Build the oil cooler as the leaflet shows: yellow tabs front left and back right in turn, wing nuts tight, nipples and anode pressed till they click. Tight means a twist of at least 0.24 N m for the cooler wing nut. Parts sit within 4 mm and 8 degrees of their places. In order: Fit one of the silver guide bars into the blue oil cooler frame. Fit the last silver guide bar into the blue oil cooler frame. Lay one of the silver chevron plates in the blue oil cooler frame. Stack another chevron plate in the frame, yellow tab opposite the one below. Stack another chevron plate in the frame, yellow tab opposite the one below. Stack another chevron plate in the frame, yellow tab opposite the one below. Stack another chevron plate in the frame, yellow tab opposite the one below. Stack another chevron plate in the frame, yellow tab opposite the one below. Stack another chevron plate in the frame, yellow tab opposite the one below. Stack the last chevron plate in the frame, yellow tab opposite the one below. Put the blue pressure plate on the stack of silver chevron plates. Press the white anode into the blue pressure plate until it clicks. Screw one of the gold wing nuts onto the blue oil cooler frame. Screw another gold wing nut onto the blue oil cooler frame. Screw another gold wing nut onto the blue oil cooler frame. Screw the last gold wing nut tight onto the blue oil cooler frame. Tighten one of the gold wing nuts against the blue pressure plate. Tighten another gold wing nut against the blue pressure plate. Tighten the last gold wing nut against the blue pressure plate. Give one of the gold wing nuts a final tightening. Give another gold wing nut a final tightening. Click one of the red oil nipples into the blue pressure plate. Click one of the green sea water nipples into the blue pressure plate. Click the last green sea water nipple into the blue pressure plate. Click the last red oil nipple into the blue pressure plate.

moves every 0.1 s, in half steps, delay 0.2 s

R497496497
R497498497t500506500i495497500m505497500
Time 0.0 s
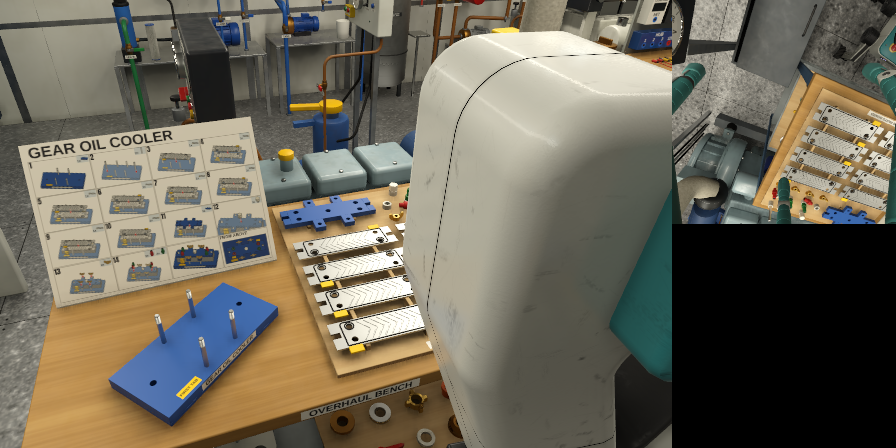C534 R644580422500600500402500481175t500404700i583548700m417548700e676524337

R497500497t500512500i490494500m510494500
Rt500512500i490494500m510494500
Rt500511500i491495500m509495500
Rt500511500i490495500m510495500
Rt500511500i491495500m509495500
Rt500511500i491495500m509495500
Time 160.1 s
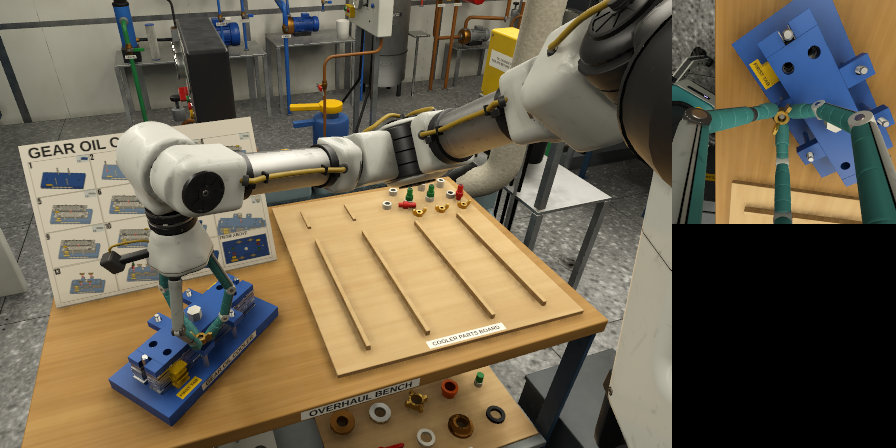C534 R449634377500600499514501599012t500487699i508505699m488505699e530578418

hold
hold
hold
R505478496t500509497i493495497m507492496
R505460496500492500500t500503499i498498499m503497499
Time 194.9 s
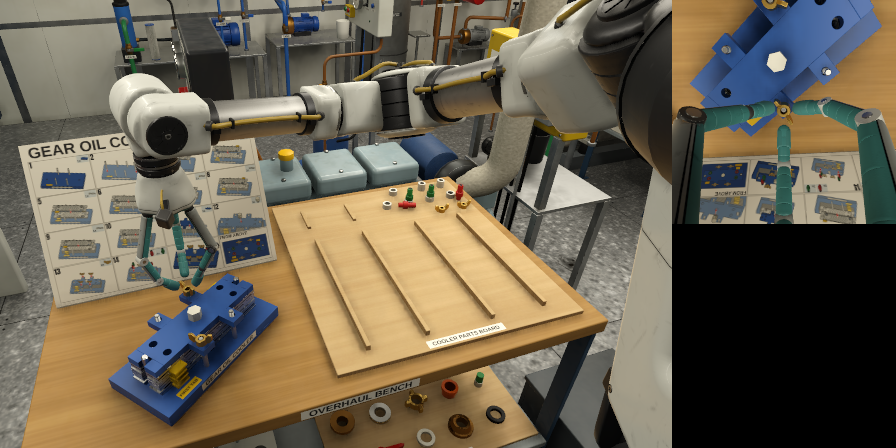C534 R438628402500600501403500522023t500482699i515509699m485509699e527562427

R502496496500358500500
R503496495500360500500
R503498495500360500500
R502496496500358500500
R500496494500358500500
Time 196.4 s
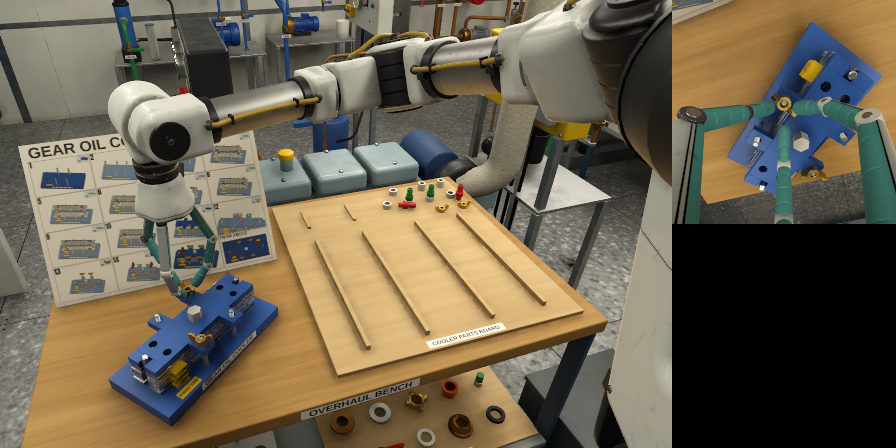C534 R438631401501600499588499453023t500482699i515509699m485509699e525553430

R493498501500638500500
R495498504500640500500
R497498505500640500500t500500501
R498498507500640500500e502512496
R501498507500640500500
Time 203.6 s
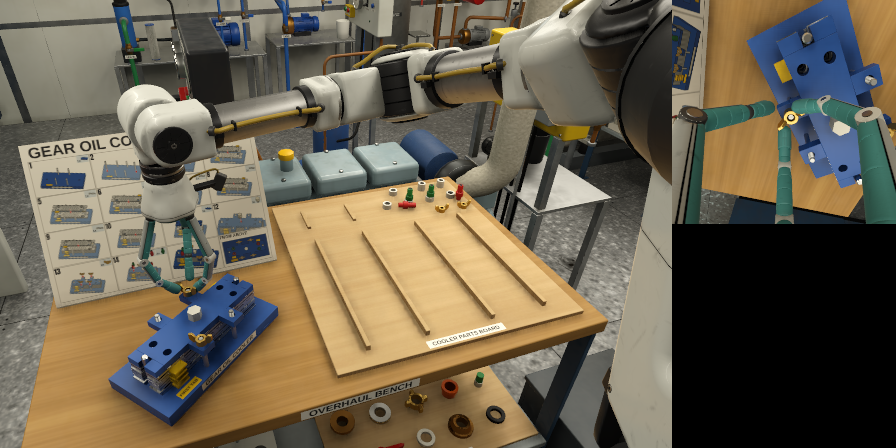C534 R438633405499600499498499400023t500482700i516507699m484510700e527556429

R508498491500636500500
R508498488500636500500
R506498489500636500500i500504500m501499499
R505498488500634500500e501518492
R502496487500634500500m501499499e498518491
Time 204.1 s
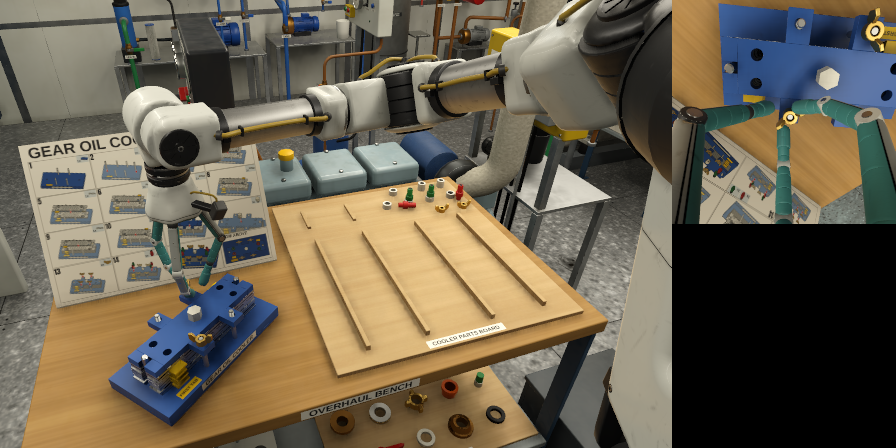C534 R440633404499600500412499452023t500482700i515508699m484508700e529561428

R499498487500634500500i500504501e495520488
R498498489500634500500
R496498490500634500500i500504501
R495498491500636500500
R493498492500636500500
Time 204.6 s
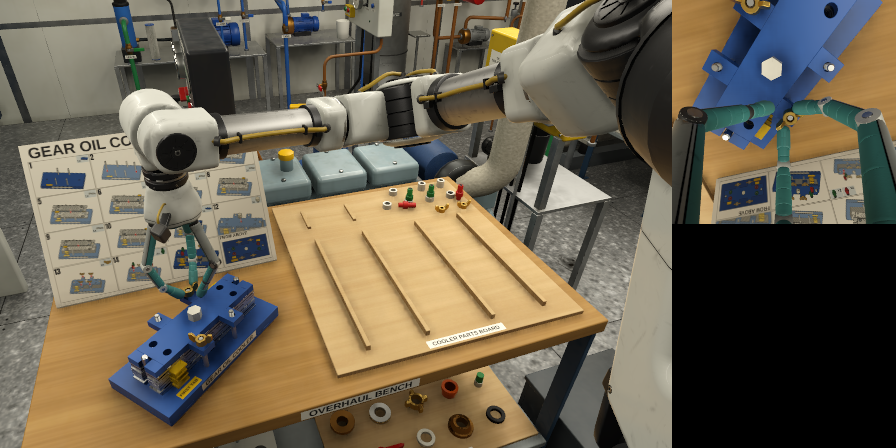C534 R440633402500600500414500551023t500482700i515509700m484509699e529565426

R492498494500636500500
R492498497500634500500
R493498498502634499500i501503500m502499500e490528474
R493498501502634499500
R494498502502634499500
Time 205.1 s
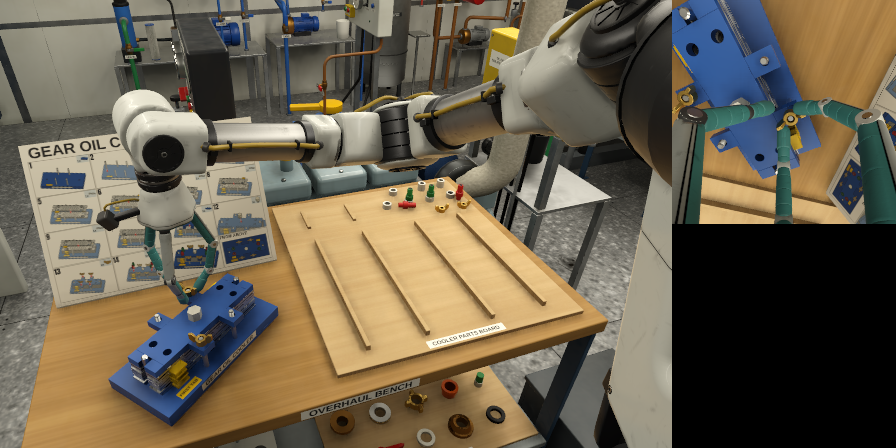C534 R438633401500600500501500600024t500482700i515509700m484509699e527573420

R494498502501626502500
R497498503501588502500
R500498500501544502500
hold
hold
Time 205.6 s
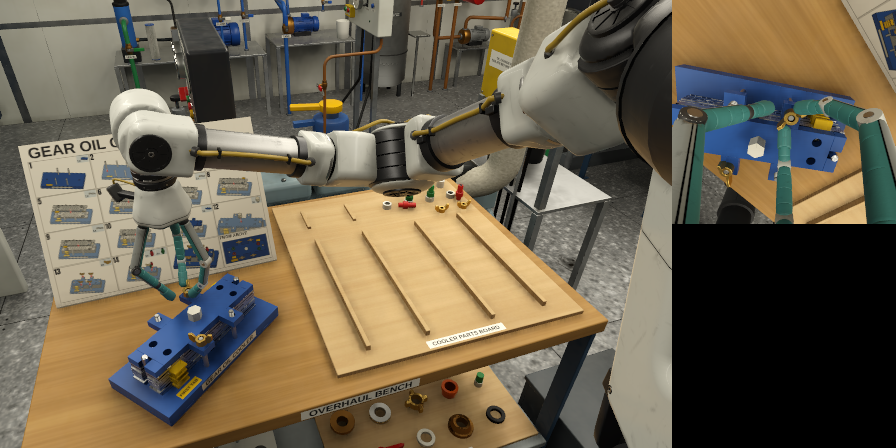C534 R437633401500600499576500565024t500482700i516510699m485509700e525580414

R502496499500500500500
R503494497500496500500i500502500
R503482497500478500500
R505470496500452500500e497472521
R505468496500416500500m501498499e497462530
R506480498500388500500i500499500m500499499e501458534
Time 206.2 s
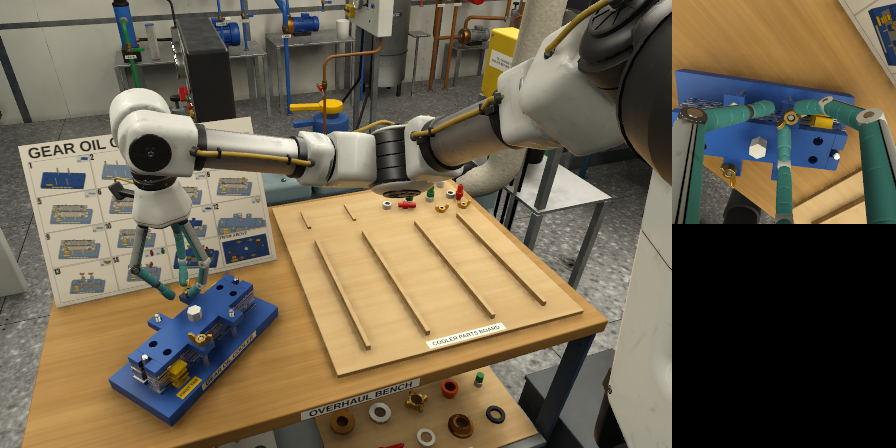C534 R437633401500600500577500564024t500482700i516510699m485509700e525580414

R504490499500370500500i500498500m499501500
R504494502500366500500
R506496500500364500500
R506496500500364500500
R506496500500364500500
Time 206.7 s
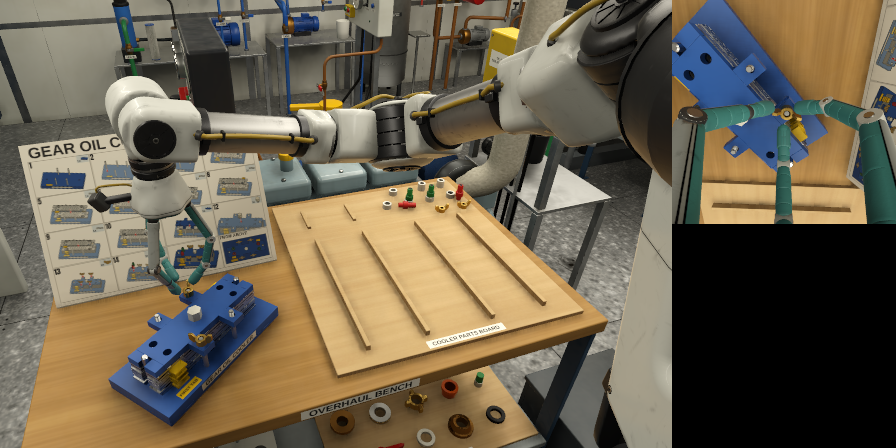C534 R437629402500600500506500600023t500482700i516510699m485508699e525572420

R504496502500364500500
R504498502500364500500
R506498500500364500500
R506496500500364500500
R504496502500364500500e505470517
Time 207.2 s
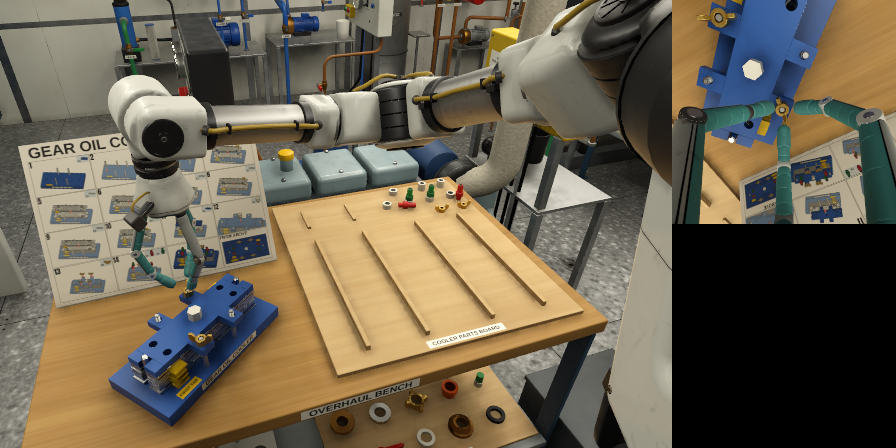C534 R438629402500600501416499554023t500482700i516510699m485509699e527565425

R506498500499364498500
R504498502500364500500
R506498500500364500500
R506496500500364500500
R504496502500364500500
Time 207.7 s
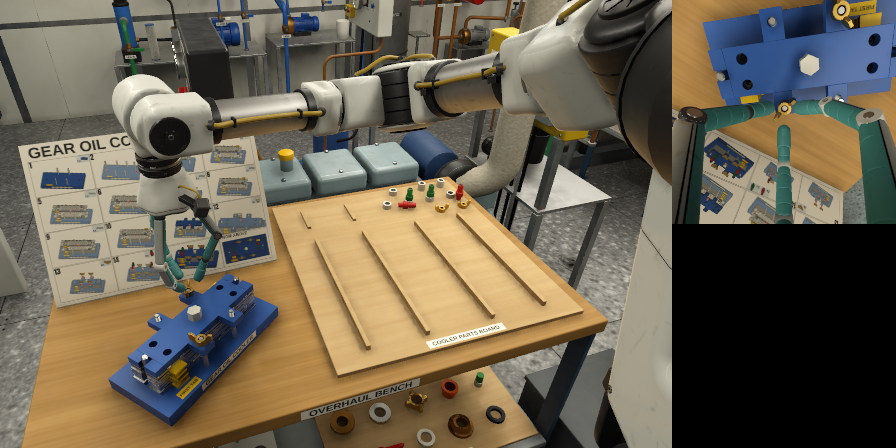C534 R438629403500600500407500463023t500482700i516510699m485509699e527560428

R504496502500364500500
R504498502500364500500
R506498500500364500500
R503496500500364500500
R506496500500364500500
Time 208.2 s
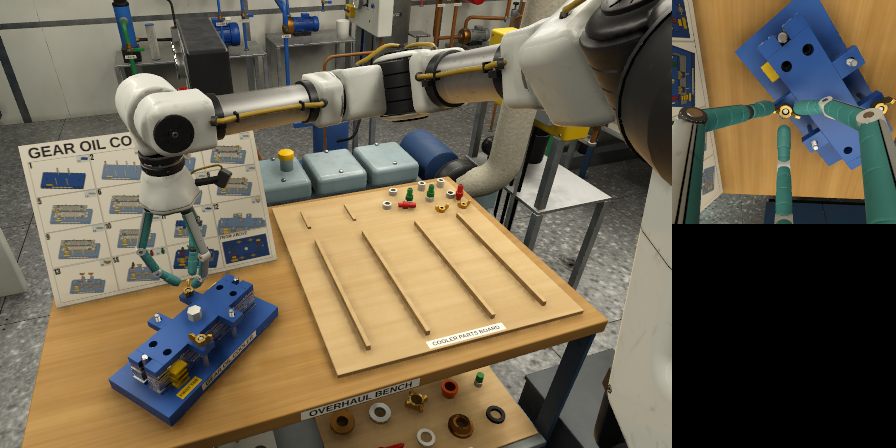C534 R439629404500600499497499400023t500482700i516510699m485509699e528556430

R504496502500364500500e498480507
R504496502501370502500
R504500499500392500500
R503506497500420500500
R503518497500456500500
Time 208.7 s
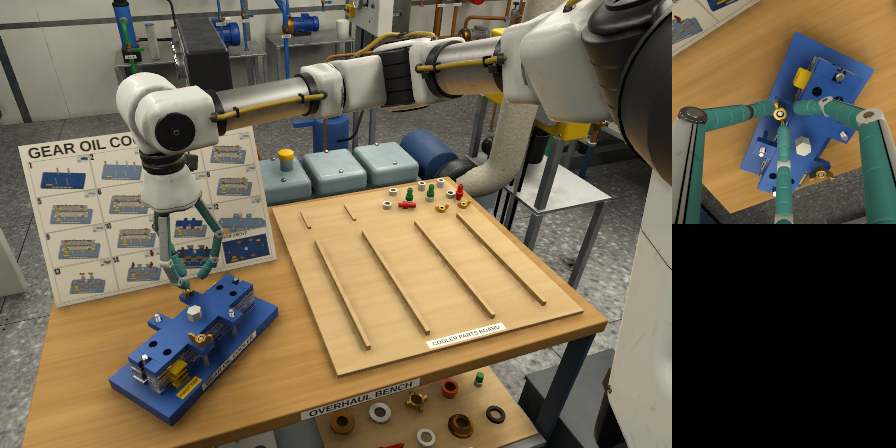C534 R440629405500600499585499447023t500482700i516510699m485509699e528552431

R502526496500488500500
R505522493500542500500
R505510490500590500500
R506500489501622502500
R505498488501634502500
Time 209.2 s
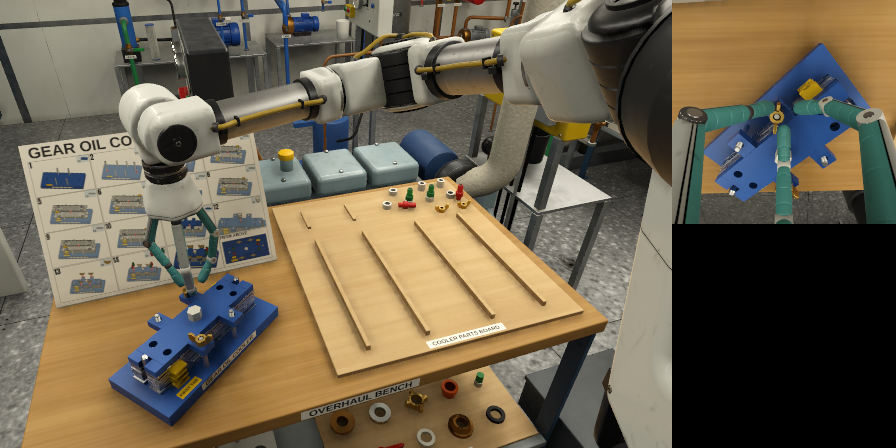C534 R440633404501600499596499473023t500482700i516510699m485509699e527553431

R504498489500636500500
R501498489500636500500m498499500e500512494
R499498490500636500500t500502499
R498496489500636500500m498498500
R496498490500636500500m498498501
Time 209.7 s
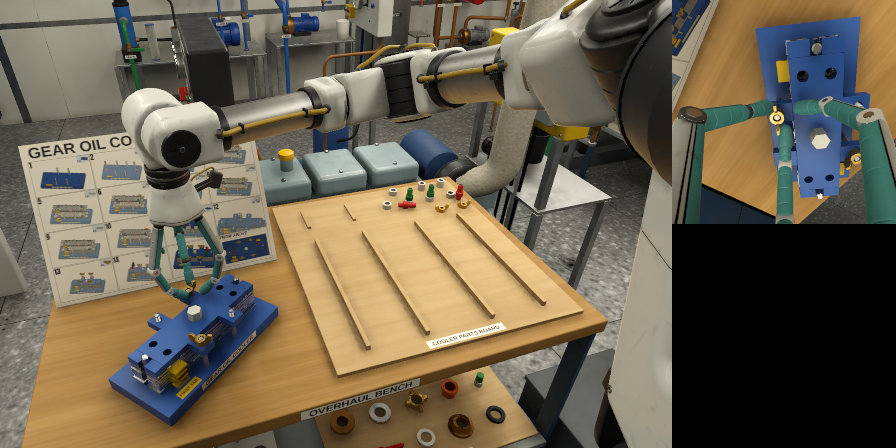C534 R440633402500600499530499405024t500481700i516510699m486510699e529557430

R494498490500636500500
R492498494500636500500m498498501
R492496497500636500500
R493498498500636500500m498497500
R493498501500636500500t500502500e491518487
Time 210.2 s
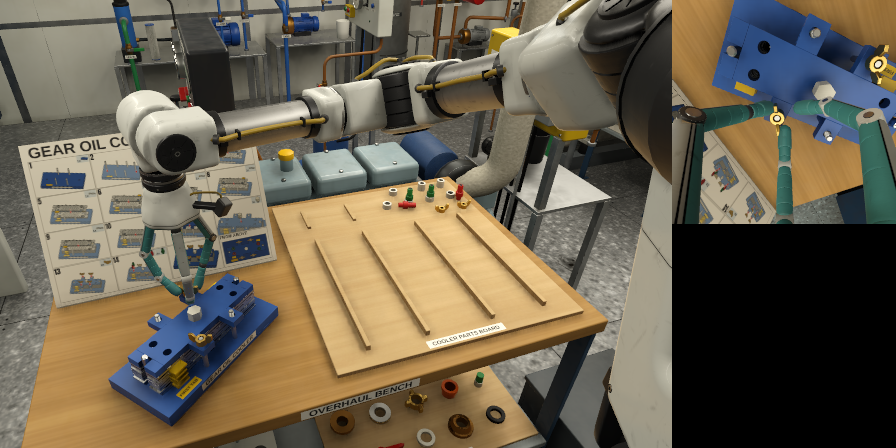C534 R439633401499600500432499427024t500482699i516510699m485510700e528561427

R493498501500636500500
R494496502500636500500
R497498505500636500500
R497498505500636500500
R499498508502636499500m499497499
